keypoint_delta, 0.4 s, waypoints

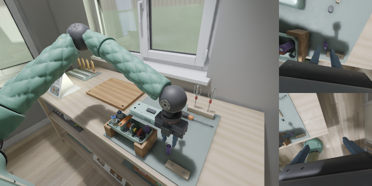R 308 235 126, 0 100 0, 74 0 -67, 110. L 87 465 353, 0 100 0, 80 0 -60, 31. Base. Camera 553, -4 54 84, 100 7 0

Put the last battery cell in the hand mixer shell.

R500500500500500500500500500 L500535499
